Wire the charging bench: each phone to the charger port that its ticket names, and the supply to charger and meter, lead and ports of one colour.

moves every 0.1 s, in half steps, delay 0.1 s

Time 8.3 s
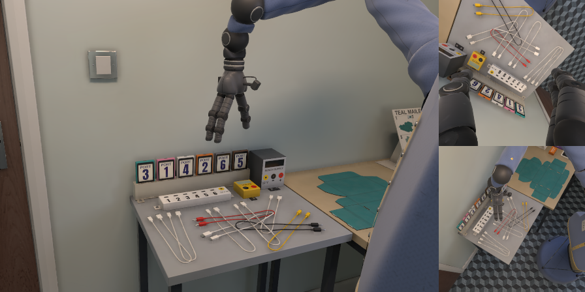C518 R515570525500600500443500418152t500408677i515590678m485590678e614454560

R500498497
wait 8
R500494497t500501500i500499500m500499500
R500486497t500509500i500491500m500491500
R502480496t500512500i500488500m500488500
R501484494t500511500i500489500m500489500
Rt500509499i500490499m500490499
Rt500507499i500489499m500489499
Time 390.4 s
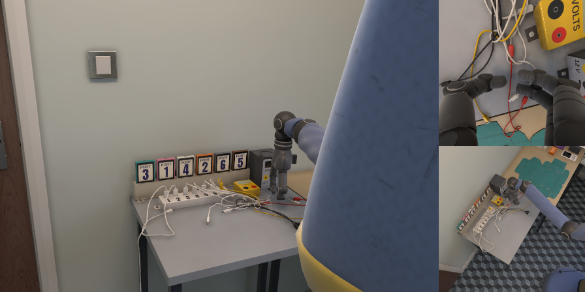C518 R562635550501600500502500600017t500479658i515519660m485519660e586577424

Ri500501500
R500496497
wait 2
R502506496
R504518495500498500500
R505526494500496500500
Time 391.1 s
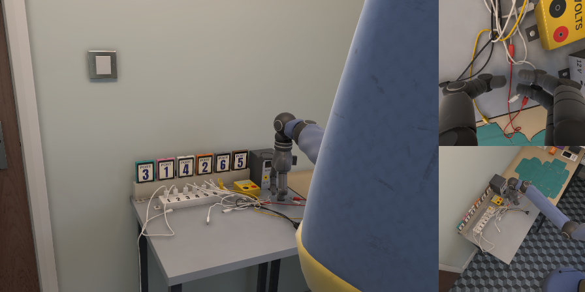C518 R562638550500600500502500600018t500479658i515520660m485519660e587577424

R504526495501496502500
R501522494
R499514496501498502500
R500506497500498500500
R500500497
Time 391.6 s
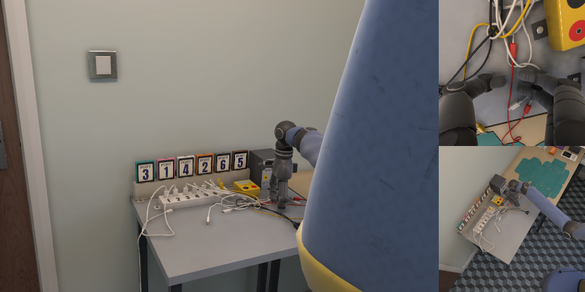C518 R563643550500600500499500600018t500479658i515520660m485519660e589578424

hold
hold
Rt500505500i500495500m500495500
hold
Rt500505500
Rt500504500i500495500m500495500
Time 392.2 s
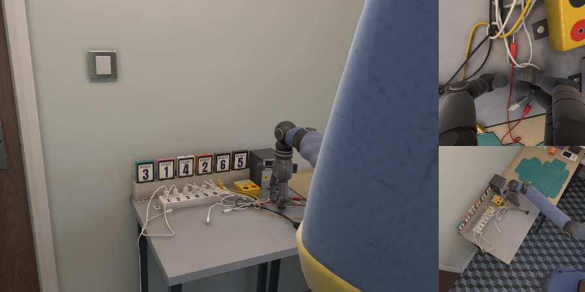C518 R563643550500600500499500600009t500484658i515515660m485515660e589578424

Ri500495500m500495500
Rt500503500i500495500
Rt500503500i500495500m500495500
R498498497t500504500i500495500m500495500
Rt500504500i500495500
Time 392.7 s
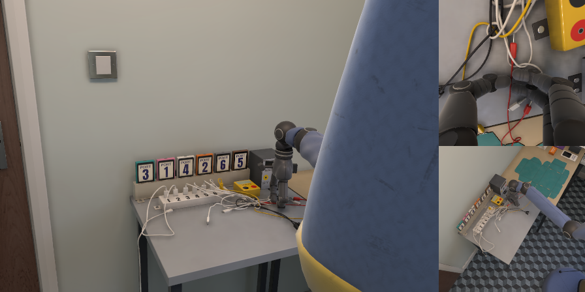C518 R563643550500600500499500600000t500488658i515509660m485508660e589578424

R500500497t500504500i500495500m500495500
R500500497t500504500i500495500m500495500
Rt500504500
Rt500500499i500499500m500499500
R500502497500498500500t500503498i500497498m500498498
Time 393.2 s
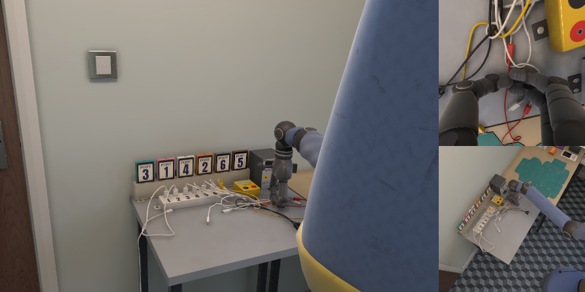C518 R562643550500600500499500600000t500490659i515505661m485504660e589577424

Rt500505497i500496498m500497498
Rt500506497i500495498m500496498
hold
hold
R504498495
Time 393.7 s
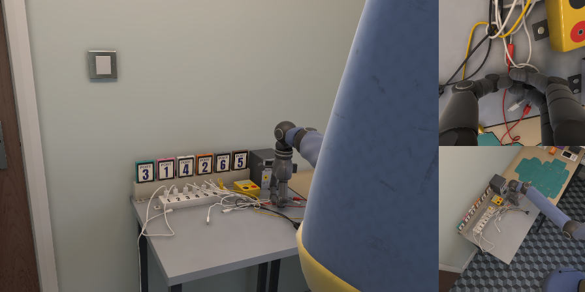C518 R562643550500600500498500600000t500490659i515505660m485504660e589577424

R508496494
R511494495
R511490495
R509486496
R508482497
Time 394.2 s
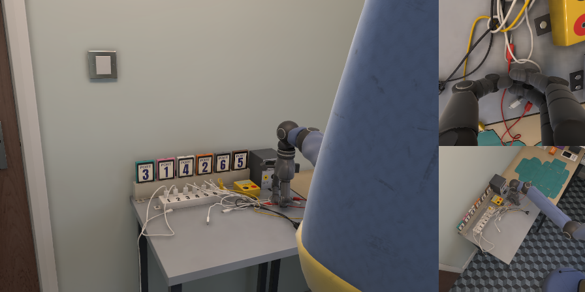C518 R565642549500600500498500600000t500491659i515505660m485504660e589578423

R509482499
R509482499
R510484497
R509488499
R506492498
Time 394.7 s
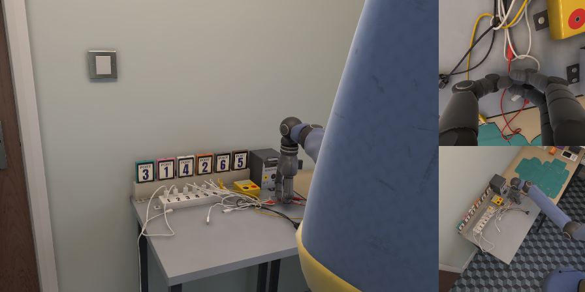C518 R567639549500600500498500600000t500491659i515505661m485504660e588578422

R503494498
hold
hold
hold
hold
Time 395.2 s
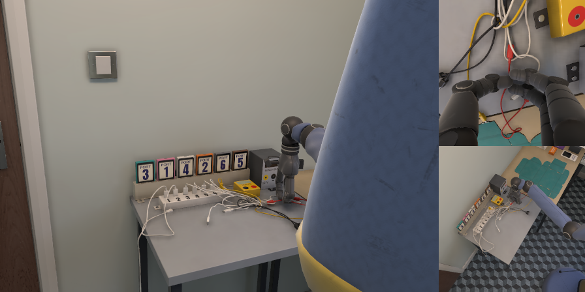C518 R568639549500600500498500600000t500491659i515505661m485504660e588578422

hold
R499492498
R498486497500502500500
R495478496500504500500
R493472497500504500500
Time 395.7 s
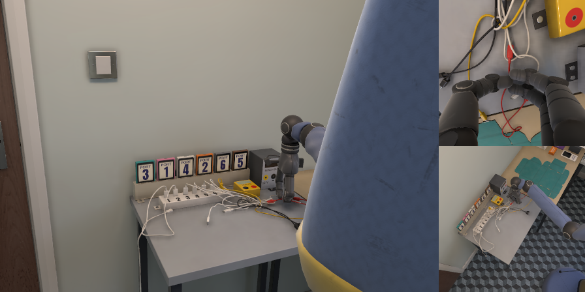C518 R567637549500600500500500600000t500491659i515505661m485504660e587578422

R493466497500504500500
R495462496500506500500
R500456497502508499500
R506454498500508500500
R516454498500514500500
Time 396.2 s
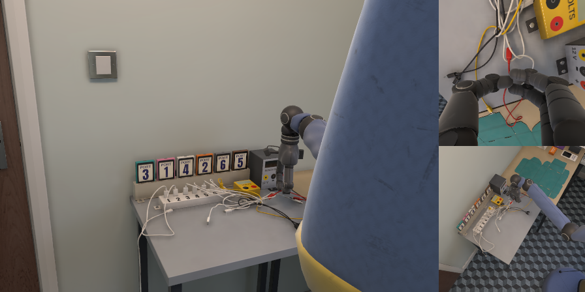C518 R567627549500600500505500600000t500491659i515505661m485504660e584578422

R524458500500520500500
R534464503500524500500
R533470506500524500500
R528476505499520498500
R518484502499516498500
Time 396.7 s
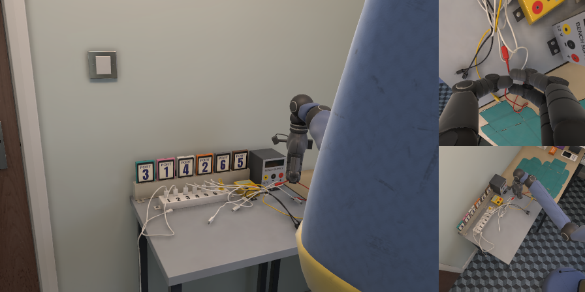C518 R574619550500600500524500597000t500491659i515505661m485504660e584577423

R510492500
hold
R500496497502500499500
hold
hold
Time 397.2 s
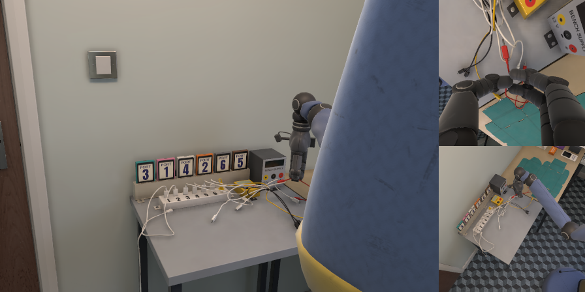C518 R575619550500600500528500596000t500491659i515505661m485504660e586577423

hold
hold
hold
hold
hold
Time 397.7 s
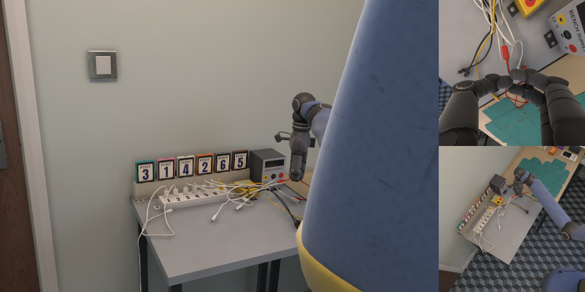C518 R575619550500600500528500596000t500491659i515505661m485504660e586577423

hold
R498496497502500506500
R493496500504500512500
R486496500505500521500
R481494504508500529500
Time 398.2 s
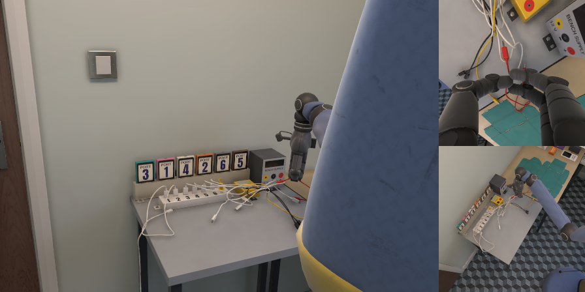C518 R573619551489599503528500596000t500491659i515505661m485504660e580577422

R475494506511502536500
R473494507512502538500
R473498504512500538500
R478498503510500532500
R484496502508500521500
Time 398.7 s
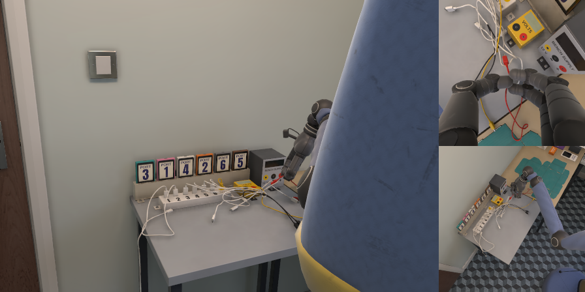C518 R567619553460591512528500596000t500491659i515505660m485504660e556570422

R490496500505500514500
R494496499
hold
hold
hold
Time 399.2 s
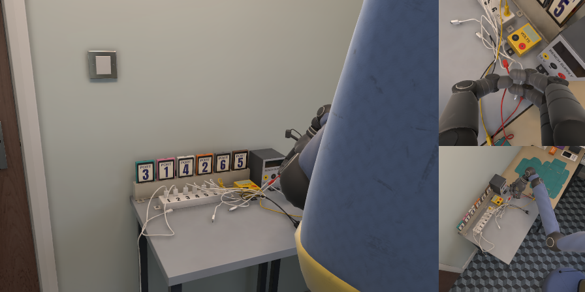C518 R565619553454588514528500596000t500491659i515505660m485504660e551567423

hold
hold
R500500497501498502500
R499506496501494502500
R498514494501490502500
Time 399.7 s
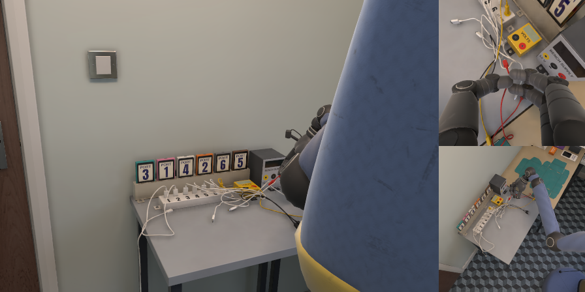C518 R565620553453587513527500596000t500491659i515505660m485504660e551567423

R499520491501486502500
R497526490500482503500
R496532488501480504500
R497534490501480504500
R497534490501480502500
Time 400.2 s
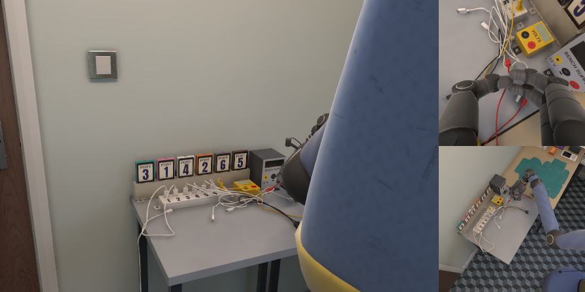C518 R564628551449586506511500599000t500491659i515505660m485504660e553566427

R497528490501480502500
R497526490500482503500
R498516494500488503500
R499510496501492502500
hold
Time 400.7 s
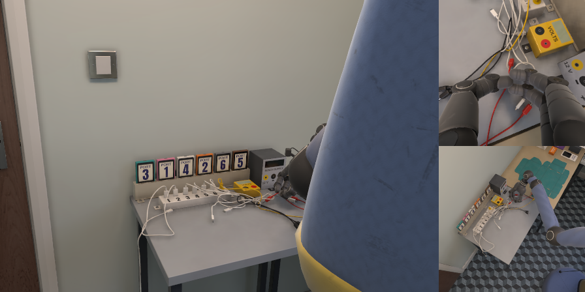C518 R563635550447585499498500600000t500491659i515505660m485504660e557565430

hold
hold
hold
hold
hold
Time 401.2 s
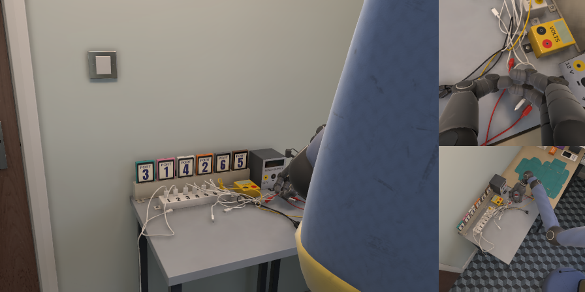C518 R563635550447585499497500600000t500491659i515505660m485504660e557566430

R498494497
R494490495
R488484494
R485480493
R483476493
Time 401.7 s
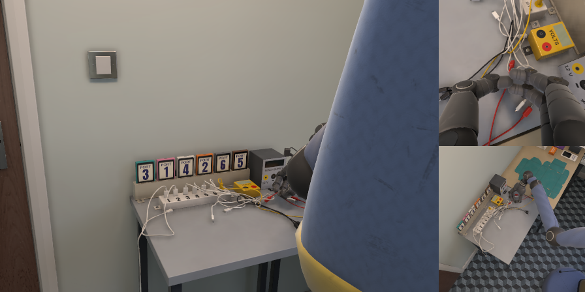C518 R561632549447585499497500600000t500491659i515505660m485504660e554565429

R480472490
R480468490
R480466490e483490504
R485462489500502497500e485492503
R488462486498502494500e488498494
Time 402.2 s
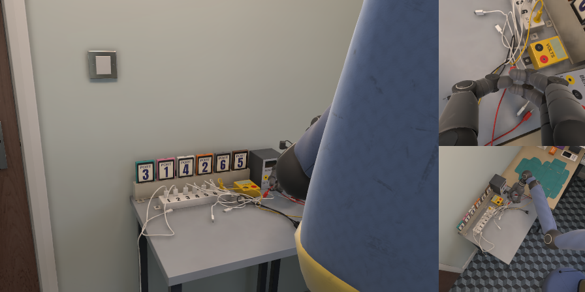C518 R557626547448585499498499600000t500491659i515505660m485504660e548563427

R494460485498506487500e500512480
R499458481498510480500
R503458480500514476500
R504462482500514476500
R505472487498512480500
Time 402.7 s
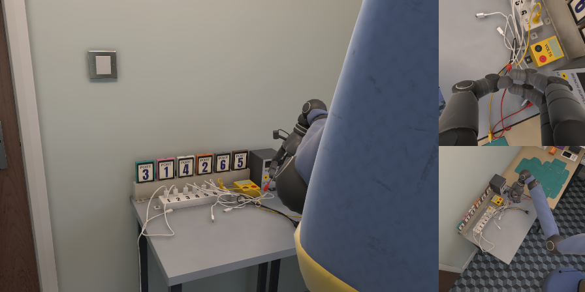C518 R557616543465593503507500600000t500491659i515505660m485504660e550570418

R503482490500508486500
hold
hold
R500496497
hold
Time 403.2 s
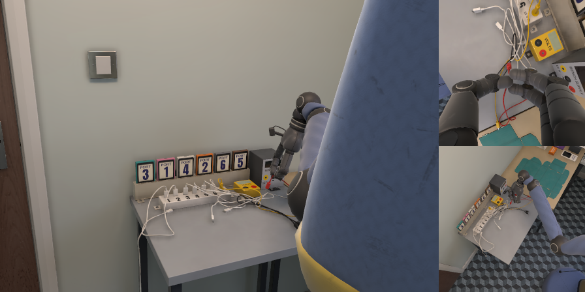C518 R557614542471596504511500599000t500491659i515505660m485504660e554573416

hold
R509496499498506497500
R520498503496510491500
R536502509496518483500
R549502514495526479500
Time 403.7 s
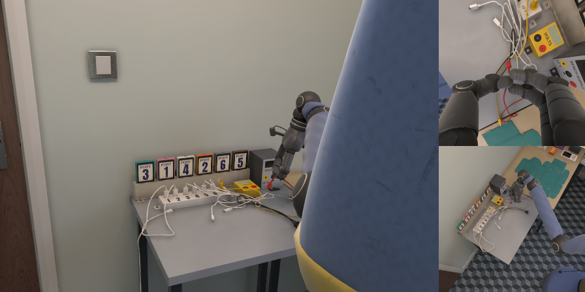C518 R561614544477597503518501598000t500491659i515505660m485504660e561575416

R563506516493534476500
R569506525491540474500
R570508533493544476500
R568508540494544482500
R564510548496546491500
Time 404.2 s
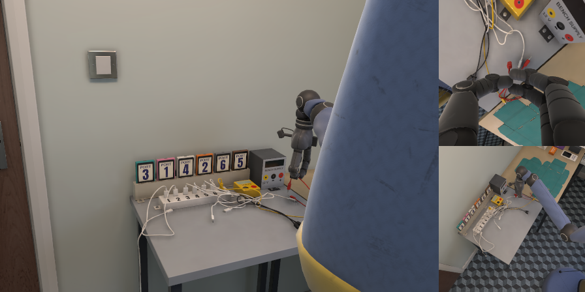C518 R579617552499600500552501586000t500491659i515505660m485504660e586577424

R561510555500546497500
R559510559502548499500
R557512555502546499500
R552514549502542499500
R544520538503534500500
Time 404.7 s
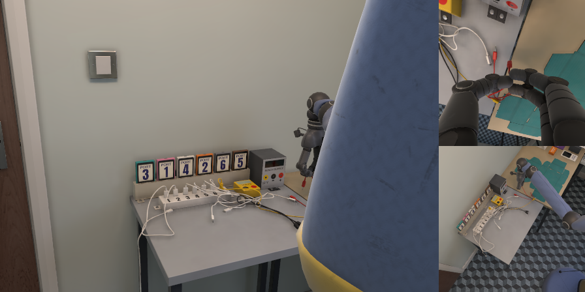C518 R594622566500600499582501557000t500491659i515505661m485504660e598570437

R531528522503524500500
R520536508503514500500
R513542494502506499500
R511542485502502499500
R508542480
